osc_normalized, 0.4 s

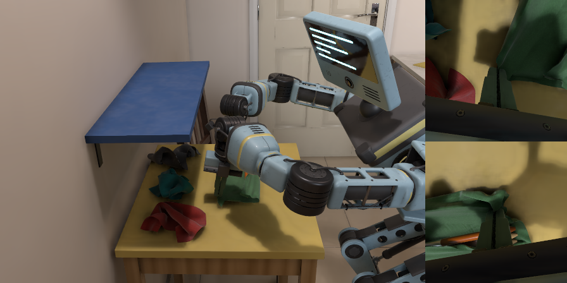R 592 -81 29, 0 0 -100, 0 -100 0, 2. L 638 111 39, 20 1 -98, -98 0 -20, 2. Base. Camera 561 1156 715, 8 -90 -44, -100 -6 -5

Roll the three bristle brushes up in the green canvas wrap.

[0.009, -0.006, -0.050, 0.000, 0.000, 0.000, 0.94, 0.037, 0.001, -0.046, 0.002, -0.026, 0.001, 0.95, 0.000, 0.000, 0.000]
